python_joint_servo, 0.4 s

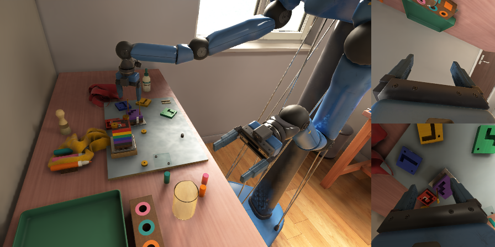R joints 3 59 34 -3 -94 -68, 722 -259 125, -2 -5 -100, -90 43 0, 83. L joints 17 -15 144 0 -57 8, 488 341 267, 91 28 -31, -33 93 -13, 94. Torso joints 805. Base. Camera 715 651 626, -25 -77 -59, -97 24 9
right.servo_j([0.052, 1.023, 0.602, -0.047, -1.647, -1.184])
right.gripper.move(0.083)
left.servo_j([0.296, -0.256, 2.506, -0.006, -0.991, 0.144])
left.gripper.move(0.094)
torso.move(0.805)
base.move(0.000, 0.000, 0.000)

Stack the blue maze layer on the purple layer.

right.servo_j([0.181, 0.934, 0.699, 0.174, -1.510, -0.945])
